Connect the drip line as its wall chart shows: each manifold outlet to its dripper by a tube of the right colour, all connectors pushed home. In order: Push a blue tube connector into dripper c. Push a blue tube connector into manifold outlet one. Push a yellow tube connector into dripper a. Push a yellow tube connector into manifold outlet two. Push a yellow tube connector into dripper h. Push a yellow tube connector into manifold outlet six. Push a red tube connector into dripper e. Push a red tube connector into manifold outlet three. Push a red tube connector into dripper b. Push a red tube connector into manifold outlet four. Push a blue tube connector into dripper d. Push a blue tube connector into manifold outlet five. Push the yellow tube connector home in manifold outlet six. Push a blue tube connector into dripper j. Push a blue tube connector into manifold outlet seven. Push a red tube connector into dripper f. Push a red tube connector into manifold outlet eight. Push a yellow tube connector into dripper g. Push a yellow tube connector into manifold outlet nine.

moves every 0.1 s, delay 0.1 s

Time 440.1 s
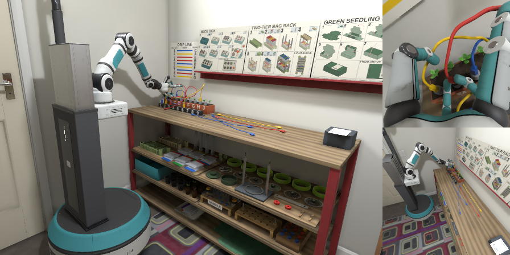C516 R463565766571534562487593465044t500467633i612464630m512526627r486525628l387463629e395473656

Rm485506495r516514498
R498507494m486505496r516513499
R498506494m486504497r515513499
Rm487504498r515513499
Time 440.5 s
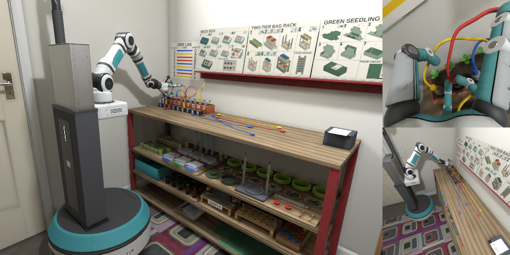C516 R463564766571534562487593465046t500468633i612464630m512529629r486527630l387463629e394473655

R499507495m487503498r513512500
Rm488502498r512511500
Rm489501498r511511500
Rr510511500
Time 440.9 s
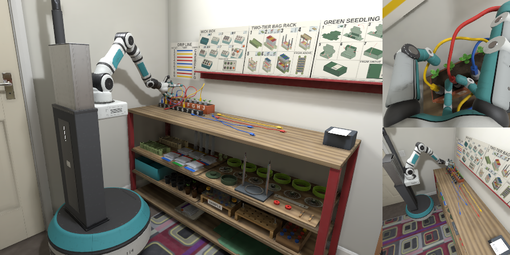C516 R463564766571534562487593465047t500468633i612464630m512529631r487528632l387463629e394473655

Rm490500498r509511500
Rm491500498r508510500
Rm492500499
Rm493500499r507509500
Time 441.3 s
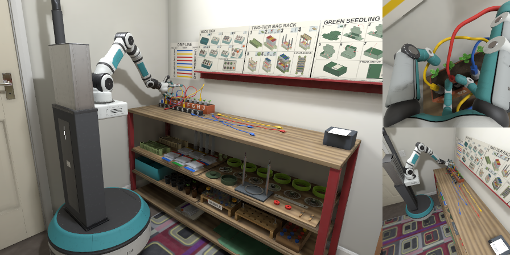C516 R463565766571534562486593465047t500468633i612464630m512529632r486528633l387463629e394473655

Rm494499499
Rm495500499r506508499
Rm496500499r506507499
Rm497500499r505506499
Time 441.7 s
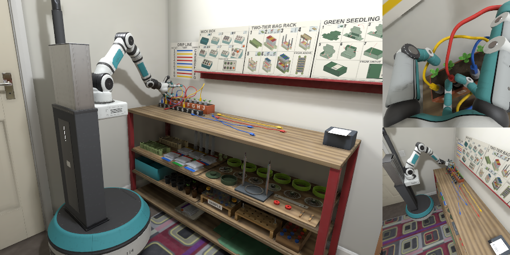C516 R463565766571534562486592465047t500468633i612464630m512527632r485529634l387463629e394473655

Rm498501500
Rm499501500r504505499
Rm500501500r504504498
Rm501501500r504503498
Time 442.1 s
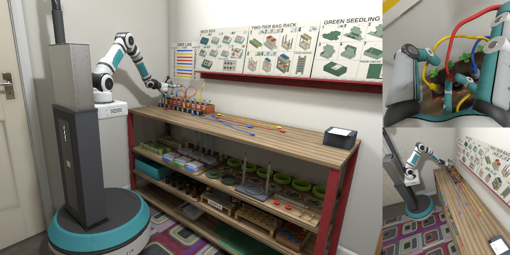C516 R463565766571534562486592464047t500468633i612464630m512526632r485530634l387463629e394473655

Rm502501500r503502498
Rm500502501r505503498
Rm502500501r504503498
Rm503500501r504502498
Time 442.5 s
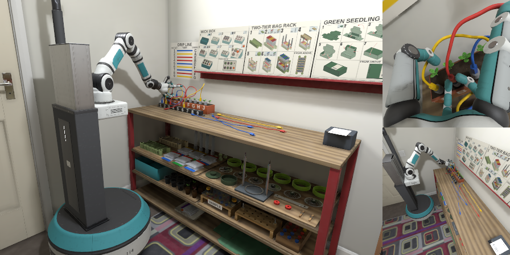C516 R463566766571534562486592464048t500468633i612464630m514527632r485529633l387463629e394473656

Rm504499501
Rr503501499
hold
Rm501500500r503500499
Rm501500500r502500499
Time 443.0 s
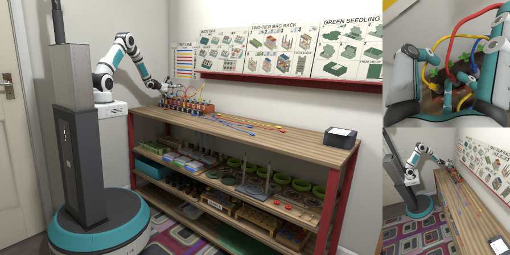C516 R463566766571534562486592464048t500468633i612464630m518526633r485529633l387463629e394473656

hold
Rr501499499
hold
R501500497500501502500i501500499r499498499
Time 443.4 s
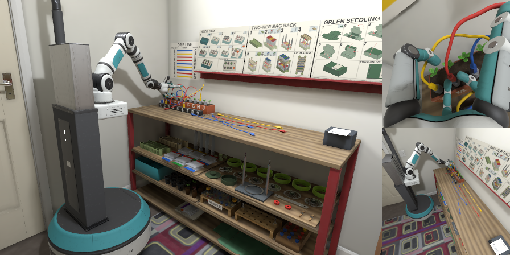C516 R463566765571535561486592464048t500468633i612464630m519525633r484528633l387463629e394473656

R502497498500502505500t500502499i499500500m499499499r499497499l501501501
R503494499499503509500t500503498i496501503m498498498r500496498l505502505
R504492499498504514500i495502504l506502505
R504491500498504515500i497501503l506502505
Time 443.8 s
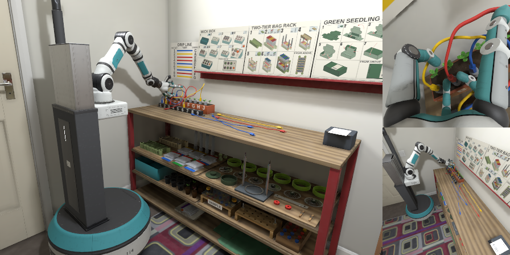C516 R464564765568545558472589464043t500471631i605466636m518524631r483524631l391465633e394471653

R503491500499503513500l505502504
R502495499499502509500t500503499i502499498m498497499r502497499l505502504
Rt500509496m495493496r505493496l505502504
R501500498500501501500t500514492i498501501m492489493r508489493l505502504
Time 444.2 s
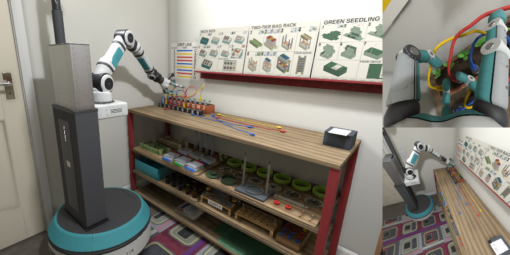C516 R465562766563554555459584464035t500475629i604466637m515521630r485521630l397467638e395469651

Rt500498503i509497493m501502503r498502503l490496491
Rt500496506m502503505r498503505
Rt500494506r497504505
Rt500503499i501500499m498497499r502497499l498500498
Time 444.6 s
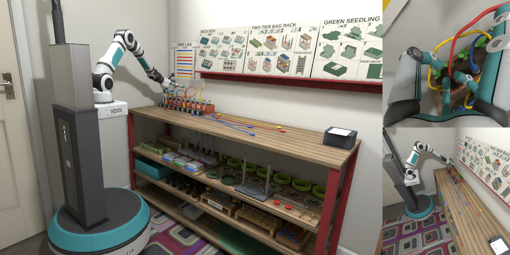C516 R465562766564555555459584464033t500476632i611464630m515520632r486520632l389464630e395469651

Rt500502498m498498498r501498498
R500500498t500497500i501500500m501502500r498502500l500500501
Rt500492502i502499498m505507502r495507502l498499499
Rt500492502m505507502r495507502
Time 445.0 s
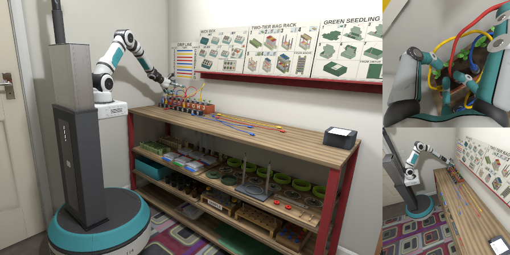C516 R465562766564555555459584464036t500474632i612464630m515521632r485521631l388464630e395469651

hold
hold
R500500498t500499500l499500499
hold
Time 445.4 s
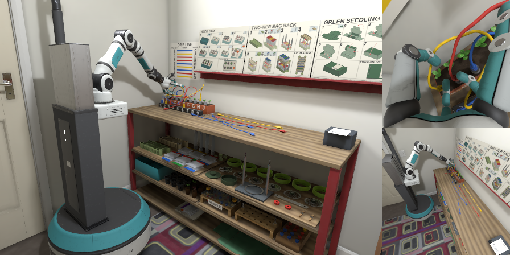C516 R465562766564555555459584464046t500469633i612463629m518525633r482525633l388464630e395469651

R500499498
Rl498499498
R500499498
hold
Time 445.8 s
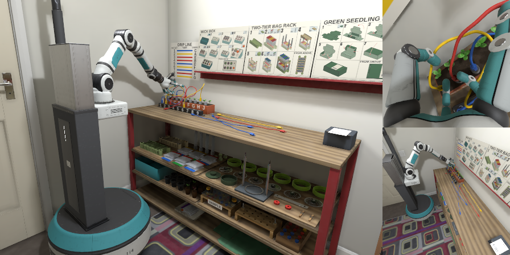C516 R465561766564555555459584464047t500469633i612463629m518525633r481525633l388463630e395469651

R501499498
hold
hold
hold
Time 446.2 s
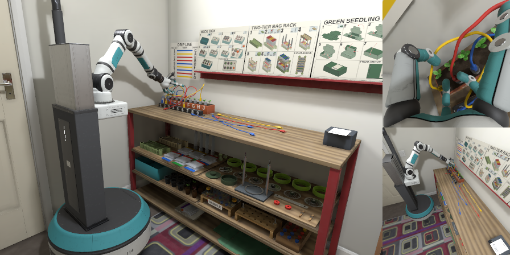C516 R465561766564555555459584464047t500469633i612463629m518525633r481525633l387463629e395469651

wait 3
R500501498
hold
R500502499
R500503499m499498500r501499500
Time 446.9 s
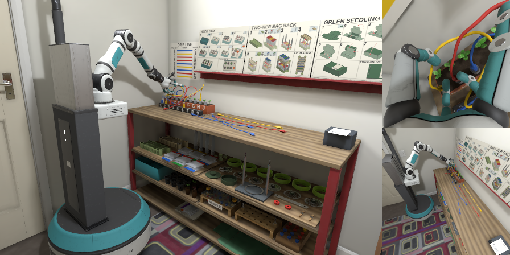C516 R465561766564555555459584464047t500469633i612463629m518525633r481525633l387463629e395469651

R500503499t500504500m497496500r503496500
R500502498501499500500t500507500m497496500
Rt500508500m497496500r503496500
Rm497496500r503496500
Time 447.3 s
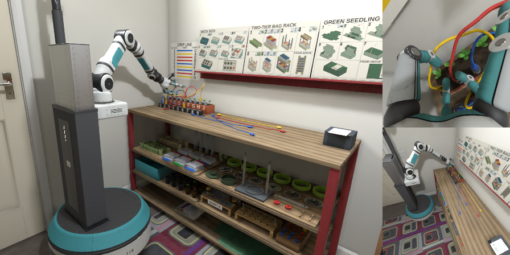C516 R465562766563554555459584464036t500475633i612463629m515521633r484522633l387463629e395469651

R500500498500500500500t500501499m499498499r501499499
R500501498t500504497i498501502m497496497r503496497l502501502
R500503498t500502500i501500500m498498500r502498500l501500500
R500505497t500505501m497496501r503495501
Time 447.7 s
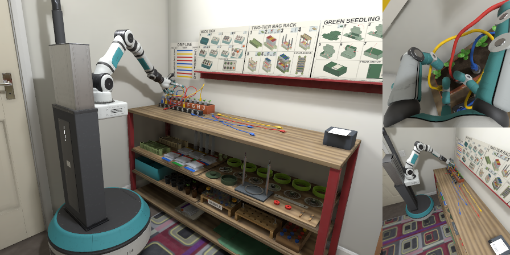C516 R465562766563554555459584464027t500479631i612464630m513518631r487518631l389464630e395470651

R499506497t500502502l499500499
R499507497t500504500m497496500r503496500
R499508497t500504500m497496500r503496500
R499508497t500504498i499500501m498498498r502497498l501500501
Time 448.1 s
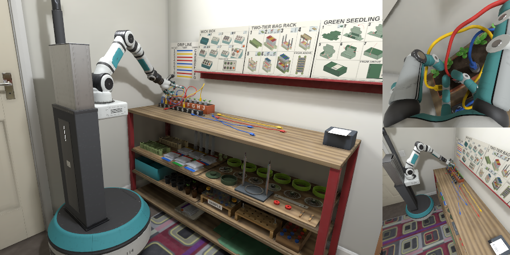C516 R464565766563554555459584464017t500484632i613463629m511512632r489513632l387463629e395470652

R499509497t500508494i496501504m494495495r506494495l505502505
R499510497t500509494i494502505m493495495r507494495l506502505
R499510498i493502506r505497497l506502505
R500511498t500503498i494502505m495499499r504500499l506502505
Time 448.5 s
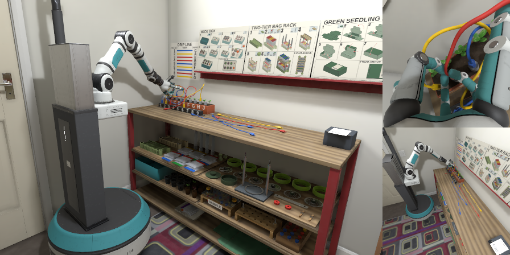C516 R464567765563554555459584464005t500490628i607465634m510505628r491505628l393465634e395471653

R500512498t500502500i494502505m495501501r504502501l506502505
R500513498t500501501i494502505m496503502r503503502l506502504
R500513498t500501501i494502504m496505503r503505503l506502504
R500512498i497501502r502506504l505502503
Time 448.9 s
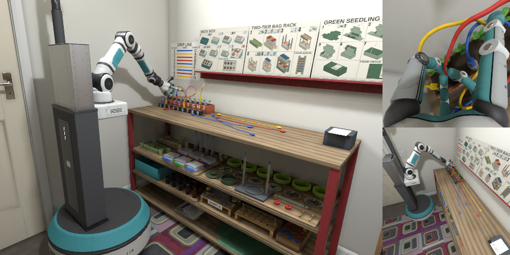C516 R463569765563554555459584464004t500489630i601467639m510502627r491503626l400468640e396472654

Rt500500501i500501500m497507504l505502503
Ri505498496m497507505r502507505l503501501
Ri507498495m497508505l500500499
Rt500499500i509497493l495498497
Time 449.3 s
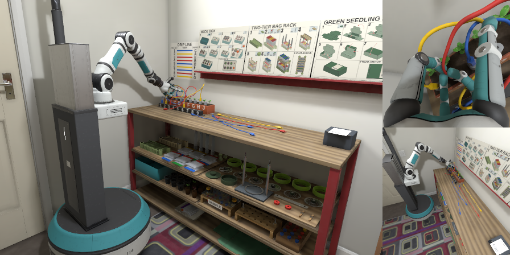C516 R463569765563554555459584464005t500488632i598468641m510502627r492502626l405469642e396472654

Ri509497493l492497495
Ri508497493m497508506r501508506l492497495
Ri509497493m501506506r498507506l494498496
R501507498t500497501m503509506r496509506l495498496
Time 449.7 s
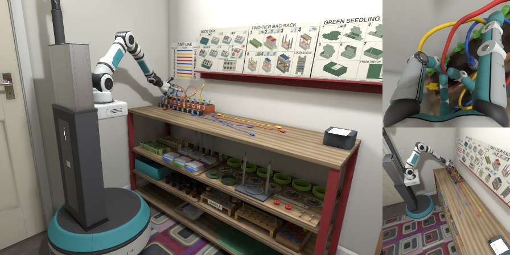C516 R463569765563554555459584464006t500487632i604466637m510501627r491502626l396466636e396472654

R501505498t500490501m507514506r493514506l494498495
R501502498t500486500i506498494m509518505r493517505l493498494
R502499498t500488500i504499496m508518505r495516504
R501494498m503517503r497511502
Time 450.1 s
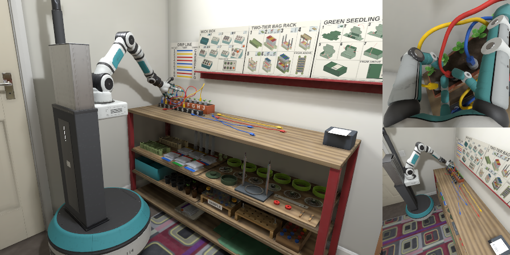C516 R464569765563555555459584464033t500473633i609465633m518516631r485517632l388464630e396472654

R500494497i504499496m500513502
R500496498t500496501m498506501r501500500
R500498498t500498500i503499497m497497499r503497499l501500501
R498497496t500502498i501499499m496492497r504495497l504501504
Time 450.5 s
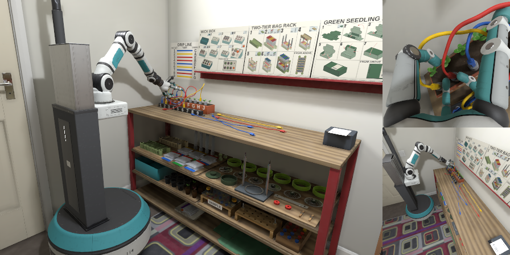C516 R464567765563555555459584464043t500469633i609465633m517525633r484521632l388464630e395471653

R496497494t500506497i498500502m495491496r505494496l506502505
R494496492t500504498i495501504r503496498l507502506
R491495489t500502499i494502504m498497500r502497500l506502505
R486493484i495502504l506502505
